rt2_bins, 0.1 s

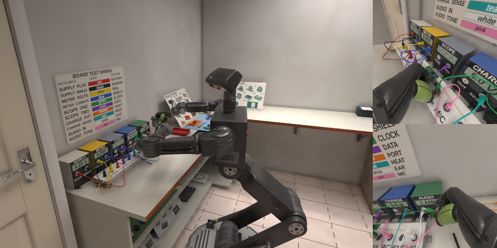R 549 -321 139, 40 64 -65, 89 -45 11, 1, tips 16 36 125, 16 58 125, 6 45 62, -10 43 56, -22 42 50. L 563 -73 71, 59 -41 -70, -54 -84 4, 1, tips 14 -34 125, 16 -57 126, 7 -45 63, -10 -43 56, -22 -42 51. Base. Camera -31 1147 665, 22 -92 -32, -97 -22 -2

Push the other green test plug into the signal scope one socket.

0 128 128 128 128 128 128 255 128 128 128 128 128 128 128 128 128 128 128 128 128 128 128 128 128 127 128 128 128 254 128 128 128 128 128 128 128 128 128 128 128 128 128 128 128 128 128 128
